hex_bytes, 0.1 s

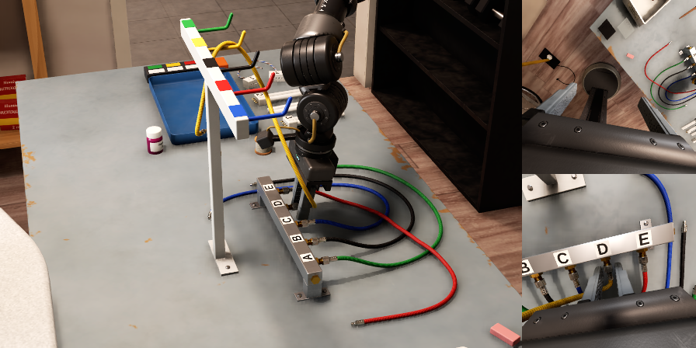R 58 854 1289, -17 99 2, -27 -6 96, 22. L 478 484 969, 0 100 0, -78 0 63, 110. Camera 892, -1 52 85, 100 1 0

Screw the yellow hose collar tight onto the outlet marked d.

8028007F678E8057EACBF800800800800800800000
